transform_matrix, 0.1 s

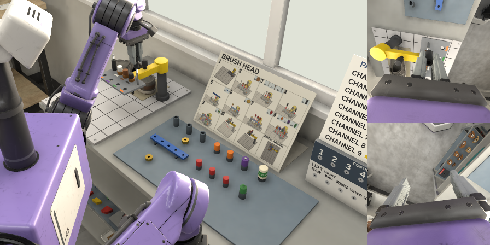R 380 -188 333, 0 0 -100, 0 100 0, 94. L 185 687 300, 0 0 -100, -71 -70 0, 17. Base. Camera 398 -591 1001, -3 79 -61, 100 3 0
right matrix: -1.000 -0.001 0.001 0.380 -0.001 1.000 0.000 -0.188 -0.001 0.000 -1.000 0.333; gripper: 0.094
left matrix: 0.701 -0.713 -0.001 0.185 -0.713 -0.701 -0.002 0.687 0.001 0.001 -1.000 0.300; gripper: 0.017
base: 0.000 0.000 0.000

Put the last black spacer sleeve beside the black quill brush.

right matrix: -1.000 -0.002 0.001 0.380 -0.002 1.000 0.001 -0.189 -0.001 0.001 -1.000 0.333
left matrix: 0.701 -0.713 0.000 0.185 -0.713 -0.701 -0.001 0.687 0.001 0.001 -1.000 0.297; gripper: 0.000
